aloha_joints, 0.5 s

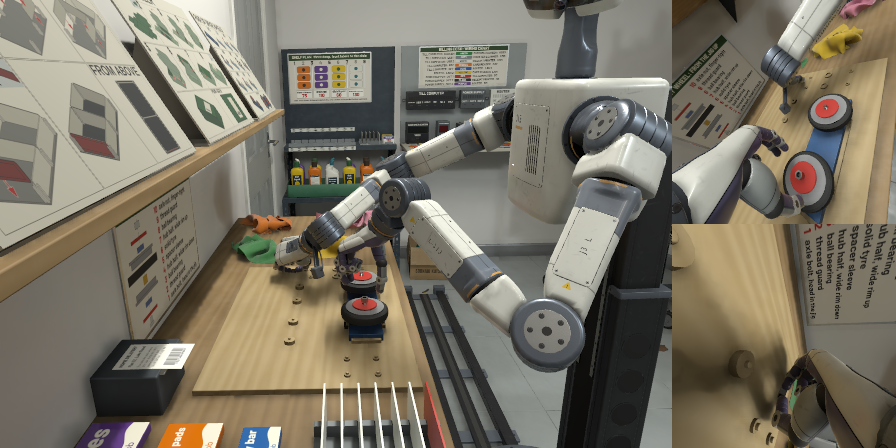R joints 60 25 -85 75 13 -87 50, 644 -250 17, -5 -67 -74, 100 -8 0, 3, tips 17 33 106, 19 57 108, 7 44 66, -10 42 59, -22 41 54. L joints 29 26 -37 121 37 -87 12, 476 67 119, 0 1 -100, -76 65 1, 64, tips 15 -7 125, 24 -86 126, 6 -87 126, -10 -40 66, -21 -39 59. Torso joints 759. Base. Camera 550 966 522, -2 -96 -29, -100 3 -2
[0.513, 0.458, -0.651, 2.106, 0.644, -1.513, 0.210, 0.67, 0.015, -0.007, 0.125, 0.024, -0.086, 0.126, 0.006, -0.087, 0.126, -0.010, -0.040, 0.066, -0.021, -0.039, 0.059, 1.049, 0.441, -1.491, 1.303, 0.225, -1.522, 0.876, 0.03, 0.017, 0.033, 0.106, 0.019, 0.057, 0.108, 0.007, 0.044, 0.066, -0.010, 0.042, 0.059, -0.022, 0.041, 0.054, 0.759, 0.000, 0.000, 0.000]

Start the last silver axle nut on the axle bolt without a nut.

[0.513, 0.458, -0.651, 2.105, 0.644, -1.513, 0.210, 0.67, 0.015, -0.007, 0.125, 0.024, -0.086, 0.126, 0.006, -0.087, 0.126, -0.010, -0.040, 0.066, -0.021, -0.039, 0.059, 1.048, 0.441, -1.491, 1.303, 0.226, -1.521, 0.876, 0.09, 0.017, 0.028, 0.106, 0.018, 0.061, 0.107, 0.006, 0.044, 0.066, -0.010, 0.042, 0.059, -0.021, 0.041, 0.053, 0.759, 0.000, 0.000, 0.000]
